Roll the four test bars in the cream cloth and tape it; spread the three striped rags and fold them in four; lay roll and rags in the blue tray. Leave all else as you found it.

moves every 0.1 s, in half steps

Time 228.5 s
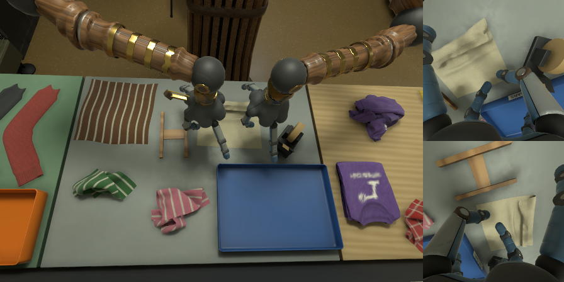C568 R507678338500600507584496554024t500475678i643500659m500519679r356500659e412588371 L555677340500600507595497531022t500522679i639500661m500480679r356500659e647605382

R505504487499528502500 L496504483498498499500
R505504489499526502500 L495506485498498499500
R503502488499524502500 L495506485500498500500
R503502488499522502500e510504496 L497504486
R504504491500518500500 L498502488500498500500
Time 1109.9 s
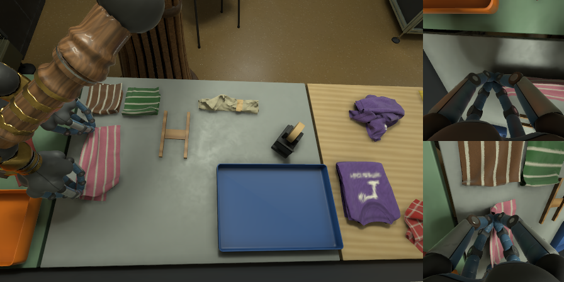C568 R405689335536593500569474432000t500490680i511501681m501510681r489498680e295606392 L406688280516597484428523565004t500512680i510503680m501488680r490496679e473569343

R467524501502504490500e481514540 L460524503497504497500
R469522502501504492500e483514536 L464522502496504498500
R473520502501504492500e487512531 L469518502496504498500
R481514503500502494500 L478514502496504498500
R487508501500502496500 L486508503496502498500
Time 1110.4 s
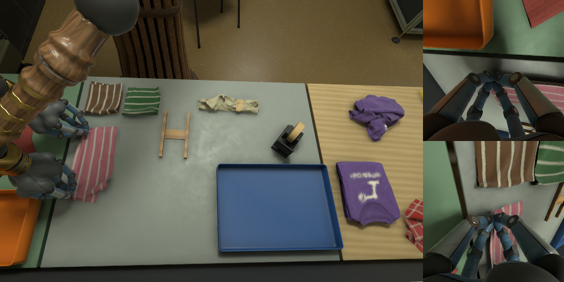C568 R397694335543590500565469430000t500490680i511501681m501510681r489498680e291609402 L398694280518597482431526567004t500512680i510503680m501488680r490496679e460576348

R493504501 L494504504
L498500504
hold
hold
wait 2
L503496503
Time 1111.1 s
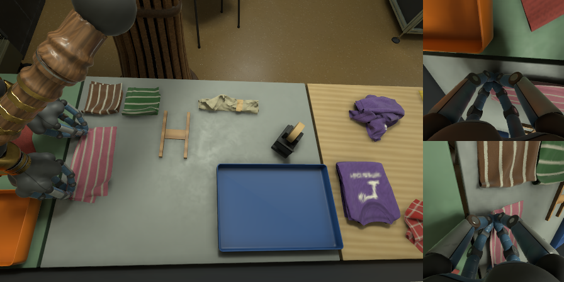C568 R397694335543590500564469430000t500490680i511501681m501510681r489498680e290609403 L397694280518597481431526567004t500512680i510503680m501488680r490496679e459577349

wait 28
L504498502
hold
hold
hold
hold
hold
hold
hold
hold
hold
hold
R507488503500500504500 L507486503502500501500
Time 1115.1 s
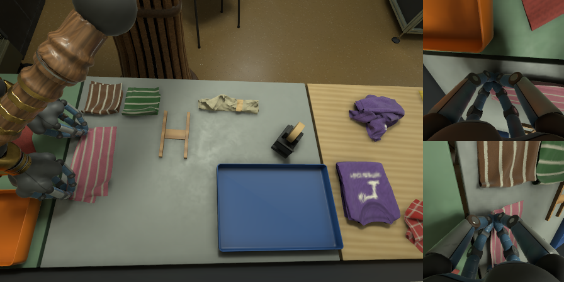C568 R397694335543590500564469430000t500490680i511501681m501510681r489498680e290609403 L397694280518597481431526567004t500512680i510503680m501488680r490496679e459577349

R516476502499500508500 L514474504503500503500
R523466503500500511500 L523466501503500503500
R529462503501500513500 L530462502505500504500e532472485
R532460502500500515500 L530458502506500507500
R532460502500500515500 L530460502506500507500
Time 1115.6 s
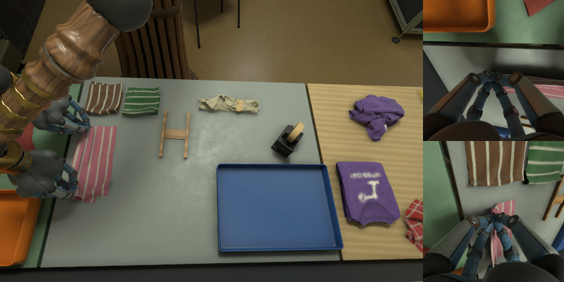C568 R402686335534594500567476430000t500490680i511501681m501510681r489498680e294604393 L403686280515598484430521568004t500512680i510503680m501488680r490496679e470569344

R533462503500500515500 L532462500507500505500
R538462503499500513500 L537462500507500505500
R542464502499500513500 L540464502507500505500
R544466503500500515500e544476436 L542466502507500505500
R542472504500500515500e548474436 L540470502506500507500
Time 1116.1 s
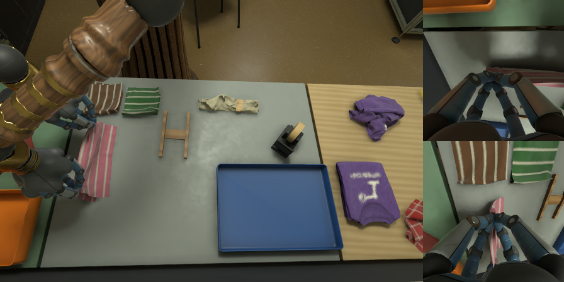C568 R412677335521598499569485429000t500490680i511500681m501510681r489498680e303599378 L412676281510599490429514569004t500512680i510503680m501488680r490496679e484562341

R540476504501500513500 L539474501506500507500
R538482503500500511500 L534480501505500504500e531494498
R533486503500500511500 L532484500505500504500e524492499
R530488502500500511500 L530488502505500504500
R530490502499500508500 L528490501
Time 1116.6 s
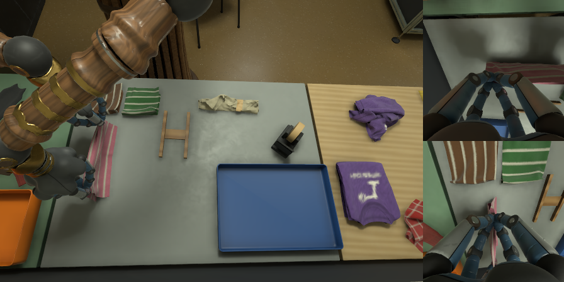C568 R420672335510599499570492429000t500490680i511500681m501510681r489498680e314594366 L421671280505600494429508570004t500512680i510503680m501488680r490496679e495558340

R524496504500500506500 L523494503504500502500
R516494502500500506500 L516492502503500503500
R507496503 L510496502
hold
L501498503
